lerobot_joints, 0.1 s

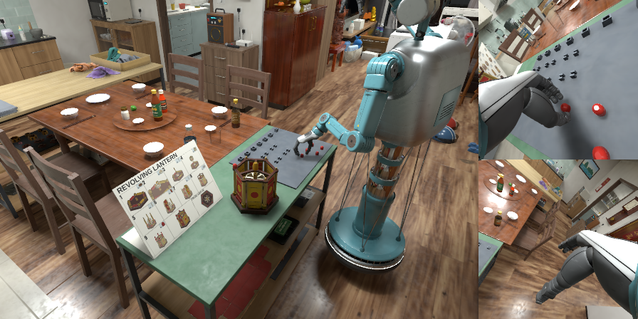R joints 121 21 -60 83 77 -115 57, 460 -109 691, 0 0 -100, 100 0 0, 96, tips 15 -12 123, 21 106 124, 4 106 125. L joints -7 19 -22 107 -24 -84 83, 338 293 37, 0 0 -100, -56 -83 0, 32, tips 15 -24 124, 21 -71 125, 4 -72 125. Torso joints 404. Base. Camera -550 1433 927, 65 -51 -55, -62 -79 0
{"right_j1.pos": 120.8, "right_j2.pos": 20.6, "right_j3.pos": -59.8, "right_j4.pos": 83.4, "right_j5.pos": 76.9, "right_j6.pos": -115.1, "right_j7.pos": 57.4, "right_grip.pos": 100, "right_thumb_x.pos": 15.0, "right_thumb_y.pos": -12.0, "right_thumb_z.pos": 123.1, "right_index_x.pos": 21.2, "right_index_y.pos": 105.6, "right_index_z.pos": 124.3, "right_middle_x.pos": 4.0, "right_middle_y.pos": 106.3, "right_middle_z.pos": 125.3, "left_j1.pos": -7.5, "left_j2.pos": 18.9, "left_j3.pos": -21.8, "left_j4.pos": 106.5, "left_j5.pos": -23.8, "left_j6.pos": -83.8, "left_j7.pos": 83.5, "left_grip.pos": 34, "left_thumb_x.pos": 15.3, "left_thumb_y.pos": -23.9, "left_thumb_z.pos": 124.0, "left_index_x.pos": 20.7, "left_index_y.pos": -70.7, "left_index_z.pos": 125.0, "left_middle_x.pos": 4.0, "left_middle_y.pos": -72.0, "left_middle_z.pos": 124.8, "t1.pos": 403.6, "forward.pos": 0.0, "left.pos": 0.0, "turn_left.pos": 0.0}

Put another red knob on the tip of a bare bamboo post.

{"right_j1.pos": 120.9, "right_j2.pos": 20.6, "right_j3.pos": -59.8, "right_j4.pos": 83.2, "right_j5.pos": 76.9, "right_j6.pos": -115.1, "right_j7.pos": 57.3, "right_grip.pos": 100, "right_thumb_x.pos": 15.0, "right_thumb_y.pos": -12.0, "right_thumb_z.pos": 123.1, "right_index_x.pos": 21.2, "right_index_y.pos": 105.6, "right_index_z.pos": 124.3, "right_middle_x.pos": 4.0, "right_middle_y.pos": 106.3, "right_middle_z.pos": 125.3, "left_j1.pos": -7.1, "left_j2.pos": 19.1, "left_j3.pos": -22.8, "left_j4.pos": 104.0, "left_j5.pos": -24.0, "left_j6.pos": -82.1, "left_j7.pos": 85.3, "left_grip.pos": 26, "left_thumb_x.pos": 15.3, "left_thumb_y.pos": -30.9, "left_thumb_z.pos": 123.0, "left_index_x.pos": 20.7, "left_index_y.pos": -66.7, "left_index_z.pos": 125.0, "left_middle_x.pos": 4.0, "left_middle_y.pos": -70.0, "left_middle_z.pos": 124.8, "t1.pos": 403.2, "forward.pos": -0.1, "left.pos": 0.2, "turn_left.pos": 0.0}
